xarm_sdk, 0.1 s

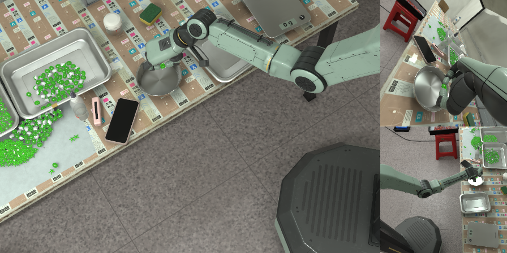R 737 -158 78, 12 -18 -98, 91 40 4, 5, tips 23 39 128, 25 73 131, 8 52 83, -13 49 73. Camera 363 706 1597, 14 -40 -91, -98 -21 -6
arm.set_servo_cartesian([736.9, -157.5, 77.9, 177.6, 12.2, 113.3])
arm.set_gripper_position(33)
arm.move_thumb(22.5, 38.9, 128.1)
arm.move_index(24.6, 72.5, 130.6)
arm.move_middle(8.3, 52.5, 82.6)
arm.move_ring(-13.5, 49.4, 73.2)

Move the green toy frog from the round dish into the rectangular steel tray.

arm.set_servo_cartesian([709.1, -180.1, 83.8, 177.7, 12.2, 108.8])
arm.set_gripper_position(11)
arm.move_thumb(22.9, 40.8, 127.5)
arm.move_index(24.9, 70.4, 129.6)
arm.move_middle(8.2, 52.5, 82.8)
arm.move_ring(-13.5, 49.6, 73.8)
